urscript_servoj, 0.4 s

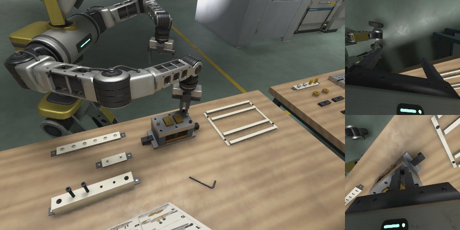R joints 97 17 -101 71 -81 84 141, 528 -76 107, 0 0 -100, 100 4 0, 12. L joints 104 54 -96 118 100 -91 -28, 381 200 157, 0 0 -100, 100 -3 0, 106. Torso joints 408. Base. Camera 509 -646 627, -3 71 -70, 99 12 8
servoj([1.6917, 0.3043, -1.7597, 1.2442, -1.4119, 1.4636, 2.4537]) # right
rq_move(227) # right
servoj([1.8205, 0.9350, -1.6752, 2.0629, 1.7429, -1.5881, -0.4813]) # left
rq_move(9) # left
set_torso([0.408])
set_base([0.000, 0.000, 0.0000])

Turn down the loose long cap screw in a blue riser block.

servoj([1.6867, 0.3044, -1.7488, 1.2383, -1.4178, 1.4709, 2.3437]) # right
rq_move(192) # right
set_base([0.000, 0.000, 0.0002])
